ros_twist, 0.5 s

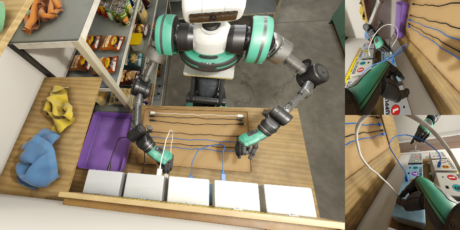R 626 -111 211, 69 12 -71, -10 99 7, 0, tips 19 39 125, 17 54 126, 6 45 63, -10 43 56, -22 41 51. L 500 212 216, 71 8 -70, -11 99 0, 16, tips 15 -25 124, 15 -68 125, 7 -43 74, -10 -40 66, -21 -39 60. Base. Camera 699 50 1034, -38 -21 -90, -20 97 -14

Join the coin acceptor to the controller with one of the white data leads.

right_twist: {linear: {x: -0.025, y: 0.000, z: 0.005}, angular: {x: 0.00, y: 0.00, z: 0.00}}
right_gripper: {position: 0.000}
right_thumb: {thumb_x: -0.001, thumb_y: -0.010, thumb_z: 0.006}
right_index: {index_x: -0.002, index_y: 0.013, index_z: 0.006}
right_middle: {middle_x: 0.000, middle_y: 0.000, middle_z: 0.000}
right_ring: {ring_x: 0.000, ring_y: 0.000, ring_z: 0.000}
right_little: {little_x: 0.000, little_y: 0.000, little_z: 0.000}
left_twist: {linear: {x: 0.000, y: 0.000, z: 0.000}, angular: {x: 0.00, y: 0.00, z: 0.00}}
left_gripper: {position: 0.016}
left_thumb: {thumb_x: 0.000, thumb_y: 0.000, thumb_z: 0.000}
left_index: {index_x: 0.000, index_y: 0.000, index_z: 0.000}
left_middle: {middle_x: 0.000, middle_y: 0.000, middle_z: 0.000}
left_ring: {ring_x: 0.000, ring_y: 0.000, ring_z: 0.000}
left_little: {little_x: 0.000, little_y: 0.000, little_z: 0.000}
cmd_vel: {linear: {x: 0.001, y: 0.000}, angular: {z: 0.002}}
